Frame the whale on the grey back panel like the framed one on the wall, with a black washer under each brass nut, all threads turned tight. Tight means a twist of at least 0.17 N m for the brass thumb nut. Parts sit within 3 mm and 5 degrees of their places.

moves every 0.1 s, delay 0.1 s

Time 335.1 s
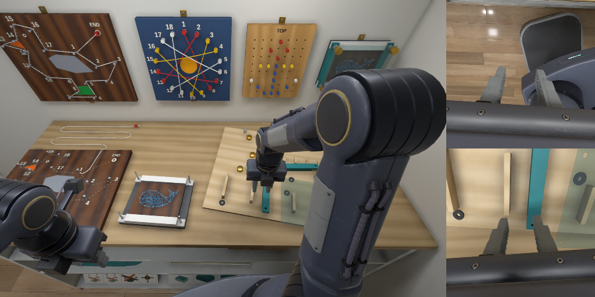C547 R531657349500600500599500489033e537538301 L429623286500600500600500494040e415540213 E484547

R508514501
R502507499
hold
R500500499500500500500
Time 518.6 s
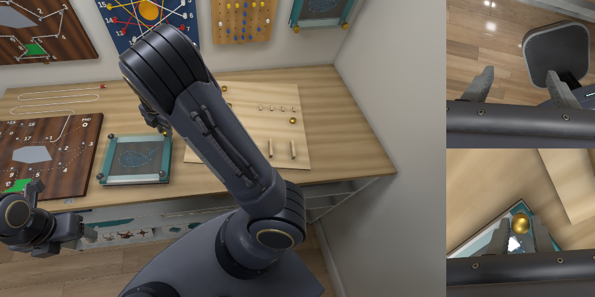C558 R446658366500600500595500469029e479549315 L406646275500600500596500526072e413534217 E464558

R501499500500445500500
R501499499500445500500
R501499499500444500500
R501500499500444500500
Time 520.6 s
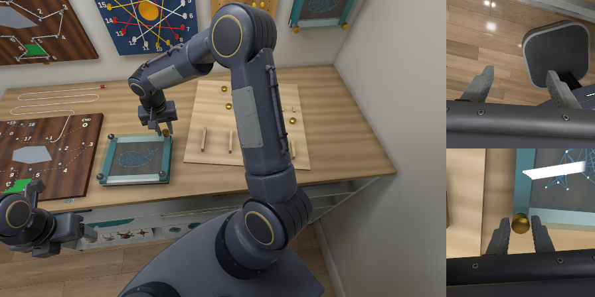C558 R446658366500600500403500476029e505554340 L406646275500600500596500526072e412534217 E464558

hold
hold
hold
R501500499
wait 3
R501499500500501501482
R501499500500507501500
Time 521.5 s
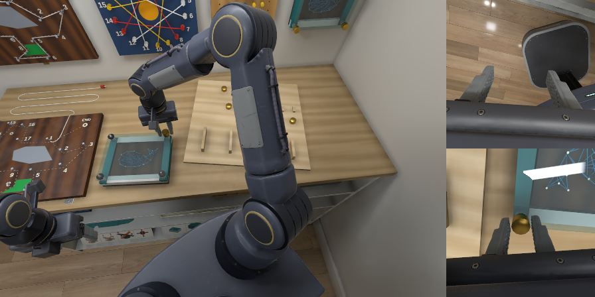C558 R446658366500600500403500477029e505554340 L406646275500600500596500526072e413534217 E464558

R501499499500525500500
R500499499500544500500
R501499499500553500500
R500499499500556500500
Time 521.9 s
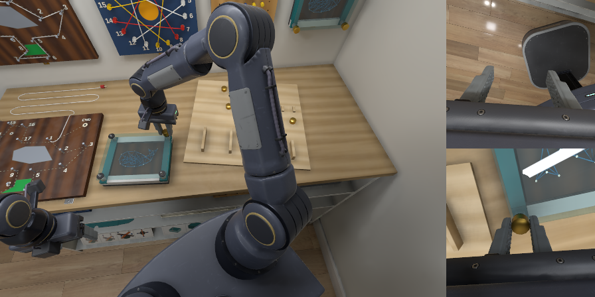C558 R446658366500600500405500530024e503552337 L406646275500600500596500526072e412534217 E464558

R500499499500555500500
R500500499500557500500e485495486
R500500499500556500500
R500500499500556500500
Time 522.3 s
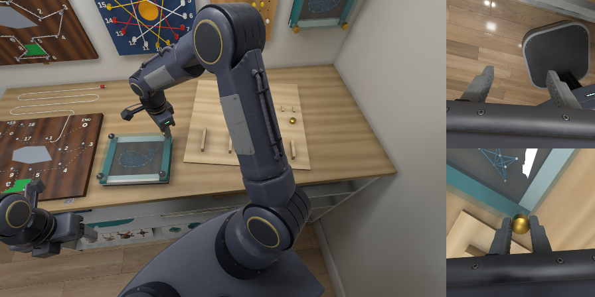C558 R446658366500600500455500589024e497550332 L406646275500600500596500526072e413534217 E464558

R500500499499556500500
R500500499499556500500
R500500500500556500500
R500500500500555500500
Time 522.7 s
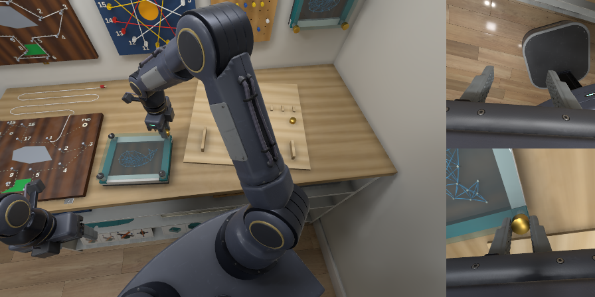C558 R446658366500600500532500595024e492548327 L406646275500600500596500526072e413534217 E464558

R500500500500556500500e482499485
R500500500500557500500
R500500500500556500500
R500500500500555500500
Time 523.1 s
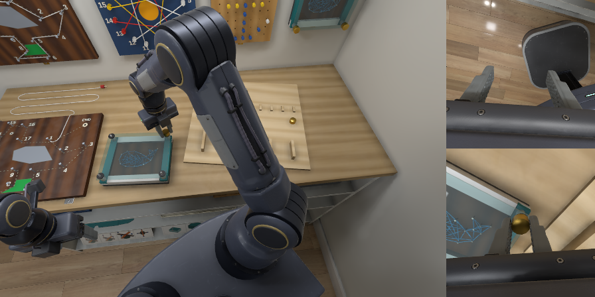C558 R446658366500600500590500543024e486548321 L406646275500600500596500526072e412534218 E464558

R500500500500556500500
R500500500500556500500
R500500500500557500500
R501500500500557500500
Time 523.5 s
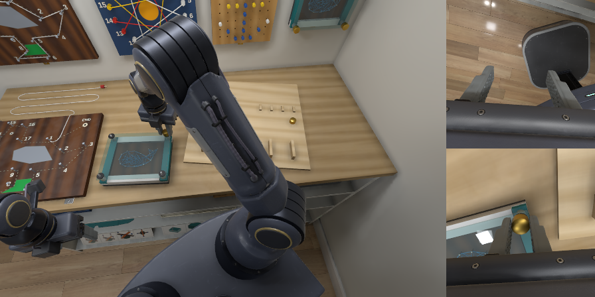C558 R446658366500600500593500465024e479549315 L406646275500600500596500526072e412534218 E464558

R501500499500555500500
R501500499500555499500e479509483
R501500499500556499500
R501500499500556500500
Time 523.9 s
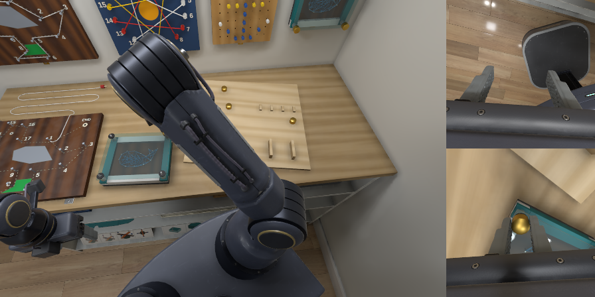C558 R446658366500600500541500409024e472552308 L406646275500600500596500526072e413534217 E464558

R501500499500556500500
R501500499500552500500
R501500499500534500500
R501500499500513500500
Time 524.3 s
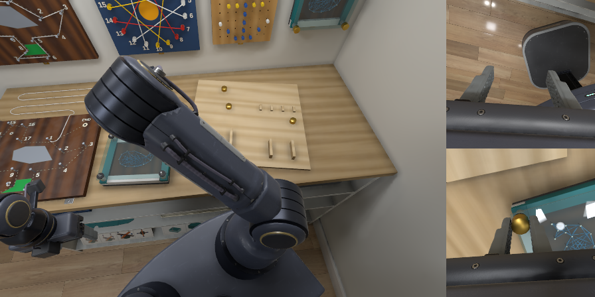C558 R446658366500600500473500404024e466555304 L406646275500600500596500526072e413534217 E464558

hold
hold
R501500499500498500510
R501500499500492500505
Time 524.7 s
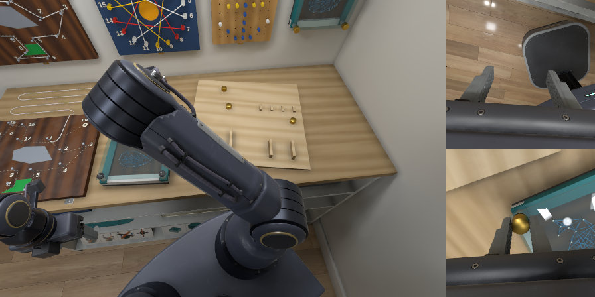C558 R446658366500600500472500404024e466555304 L406646275500600500596500526072e413534217 E464558

R501500499500474500500
R501500499500456500500
R501500500500446500500
R501499500500444500500
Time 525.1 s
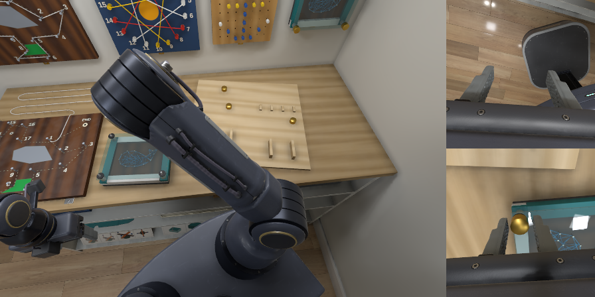C558 R446658365500600500524500403029e471553308 L406646275500600500596500526072e413534217 E464558

R501499500500443500500e515493513
R501499500500445500500
R501499500500445500500
R501499500500444501500
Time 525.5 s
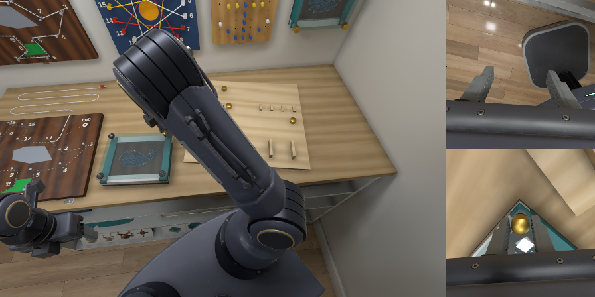C558 R446658366501600500586499450029e477550314 L406646275500600500596500526072e413534217 E464558

R501499500500444501500
R501499499500443500500
R501499499501444500500
R501500500500444500500
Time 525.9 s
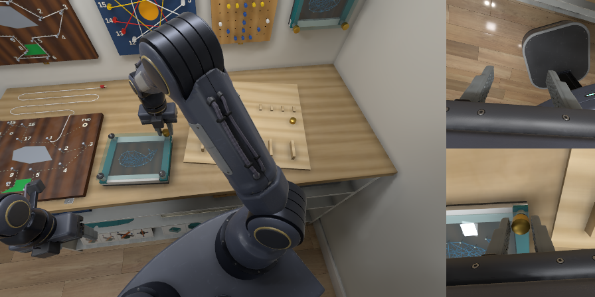C558 R446658365500600500596500527029e484548320 L406646275500600500596500526072e413534217 E464558

R501500500500444500500
R500499500500444500500
R501499499500444501500
R501499499500444500500
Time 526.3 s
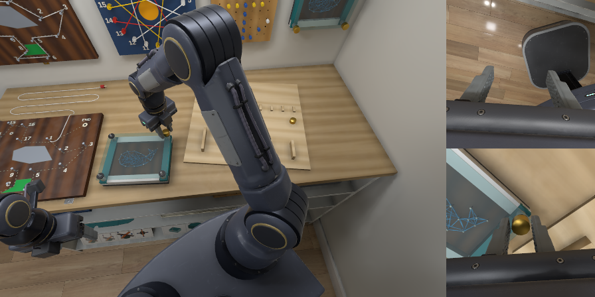C558 R446658366500600500548500588029e491549326 L406646275500600500596500526072e413534217 E464558

R501499499500444500500e511502512
R500499500500444500500
R501500500500444500500
R501500499500444500500
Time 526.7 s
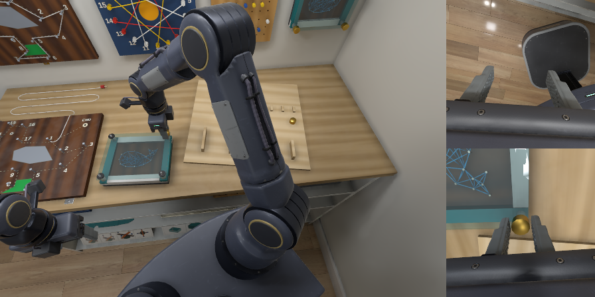C558 R446659366500600500470500595029e496550331 L406646275500600500596500526072e412534217 E464558

R501499499500444501500
R501499499500443501500
R501499500501444500500
R501499499501444500500
